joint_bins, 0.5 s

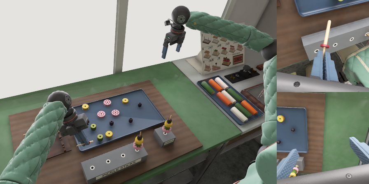R joints 131 50 -112 95 -64 98 -138, 762 -336 1198, 0 0 -100, 0 -100 0, 110. L joints 113 52 -109 103 132 -99 12, 675 271 1017, -50 -16 -85, -49 -75 43, 3. Torso joints 542. Base. Camera 208 533 1809, 48 -56 -67, -68 -72 12

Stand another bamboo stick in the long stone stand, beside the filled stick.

128 128 128 128 128 128 128 255 139 121 114 139 158 123 203 8 128 128 128 128
